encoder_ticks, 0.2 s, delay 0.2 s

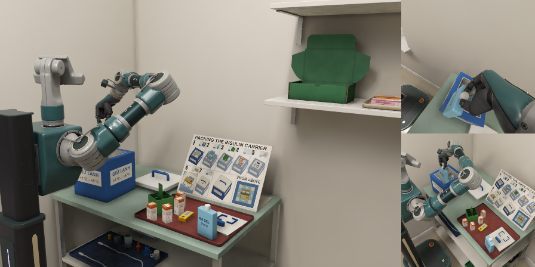R joints 130 23 -103 99 -33 62 157, 379 105 358, -16 -8 -98, -4 100 -7, 8, tips 19 30 124, 19 60 126, 7 45 63, -10 43 56, -22 41 51. Torso joints 625. Base. Camera -716 -1089 677, 83 52 -22, 54 -84 2
3528,2310,880,3174,1676,2750,3837,8,19,30,124,19,60,126,7,45,63,-10,43,56,-22,41,51,625,0,0,2048

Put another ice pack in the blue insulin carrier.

3506,2184,884,3082,1672,2724,3845,0,21,50,117,19,40,118,7,45,63,-10,43,56,-21,41,51,625,0,0,2048
